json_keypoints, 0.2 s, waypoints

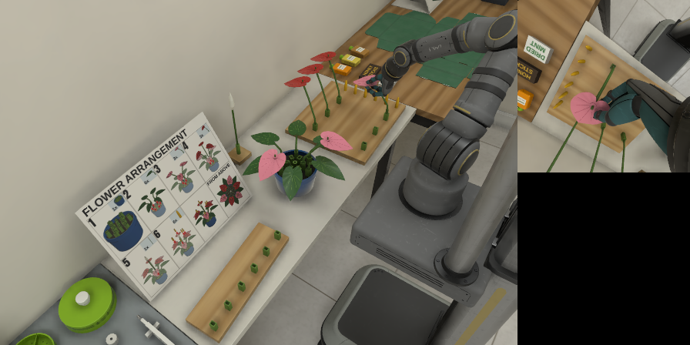R 397 -342 153, 88 -23 -42, -42 6 -91, 0, tips 13 34 104, 18 44 104, 2 44 104. Base. Camera -40 738 980, 45 -51 -74, -79 -60 -7
{"arm": {"points": [291.3, -315.2, 203.2, 400.9, -342.8, 161.7, 392.5, -341.7, 143.5], "thumb": [12.7, 34.1, 104.2], "index": [18.0, 44.1, 104.2], "middle": [2.5, 44.1, 104.3]}, "base": [0.0, 0.0, 0.000]}

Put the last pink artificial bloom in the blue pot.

{"arm": {"points": [292.7, -314.7, 236.0, 402.4, -342.3, 194.5, 394.0, -341.1, 176.4], "thumb": [13.5, 40.4, 102.4], "index": [17.5, 39.1, 102.3], "middle": [3.3, 42.3, 103.6]}}
